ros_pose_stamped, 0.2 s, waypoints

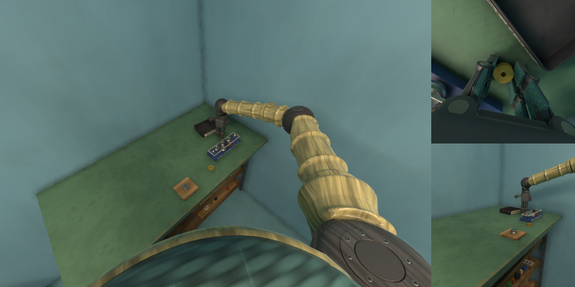R 915 -389 21, 0 0 -100, 71 -70 0, 31. Base. Camera 125 -31 844, 63 -26 -73, -37 -93 0
pose: {position: {x: 0.9146, y: -0.3889, z: 0.0206}, orientation: {x: -0.923, y: -0.386, z: -0.002, w: 0.002}}
gripper: {position: 0.0307}
base: {forward: 0.0000, left: 0.0000, turn_left: 0.000}

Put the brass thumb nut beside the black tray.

gripper: {position: 0.0536}
